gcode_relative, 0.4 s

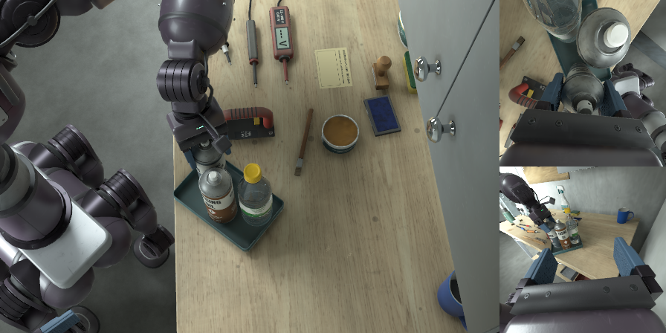R 567 -79 263, 19 98 -7, 98 -19 5, 94. L 440 305 146, 33 -15 -93, -42 -91 -1, 60. Camera 858 25 1175, -30 27 -91, 75 66 -5

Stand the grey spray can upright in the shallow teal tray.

T2 G91 G1 X0.2 Y-0.1 Z-1.7 A0.0 B0.0 C-0.3 S78.5
